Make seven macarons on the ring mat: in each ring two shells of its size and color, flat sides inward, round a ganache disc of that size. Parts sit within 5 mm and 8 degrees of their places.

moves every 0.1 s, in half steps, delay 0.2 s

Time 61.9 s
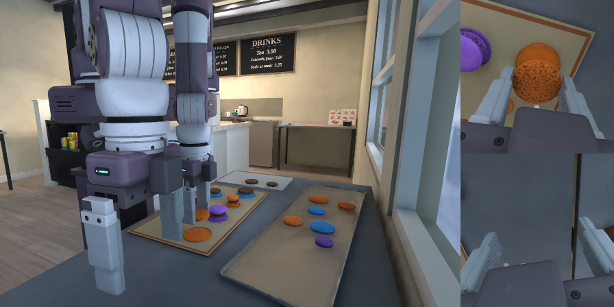C511 R475546313500600500463500407094e471418321 L482560373501600500463500407055e480436391

hold
hold
hold
L499524498
L499550496
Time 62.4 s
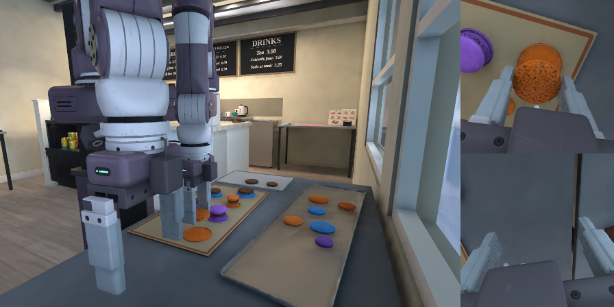C511 R475546313500600500463500407094e471418321 L482560373501600500463500407055e480436392

L499550498
L500532500
L500514500
L500504503498500501511
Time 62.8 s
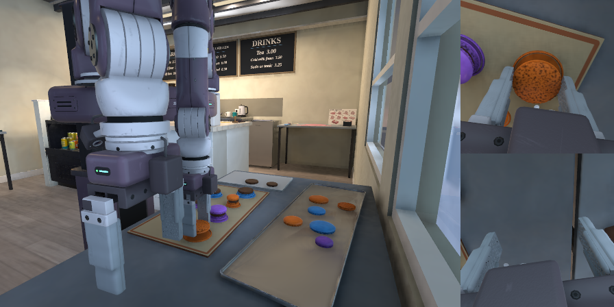C511 R475546313500600500463500407094e471418321 L482568373501600501463501407055e480443389

hold
hold
hold
L498494501
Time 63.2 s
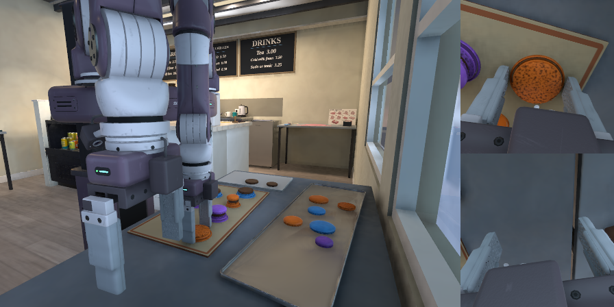C511 R475546313500600500463500407094e471418321 L482570372500600500463500407066e481445389

L500474503
L504452505
L519450510
L537462515502500499494
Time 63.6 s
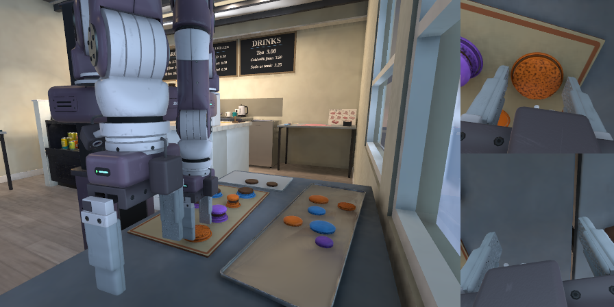C511 R475546313500600500463500407094e471418320 L482568372500600500463500407066e481443389

L562476525
L582488529500500500500
L594496534
L600498537
